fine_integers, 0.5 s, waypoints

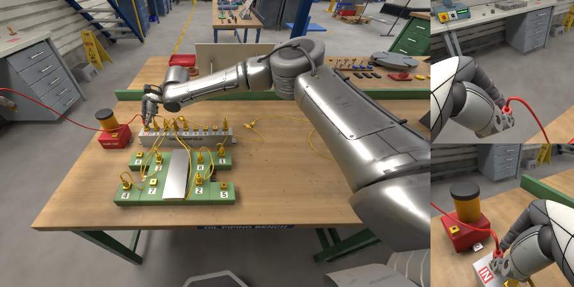R 699 182 113, -25 42 -87, 88 47 -2, 1, tips 16 38 134, 17 61 136, 7 49 68, -11 46 60. L 589 470 295, 47 -21 -86, -40 -92 0, 2, tips 16 -38 135, 17 -63 136, 7 -49 68, -11 -47 60. Base. Head -9 46. Camera 134 -10 537, 69 -11 -72, -15 -99 0
69917,18234,11339,-13777,-22860,-3329,121,1639,3760,13442,1720,6133,13558,725,4868,6753,-1077,4635,6045,58939,47026,29490,28634,-5951,7966,160,1642,-3793,13468,1701,-6254,13571,733,-4892,6765,-1075,-4675,6045,0,0,0,-1515,8005

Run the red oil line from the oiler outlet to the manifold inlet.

69815,18202,10300,-13795,-22855,-3280,0,2139,7560,11542,2520,2433,11458,650,4870,6680,-1079,4631,6053,58973,47034,29486,28633,-5951,7962,0,1858,-5672,12832,2005,-4444,12866,720,-4900,6699,-1073,-4672,6052,-22,-13,1,-1520,8005
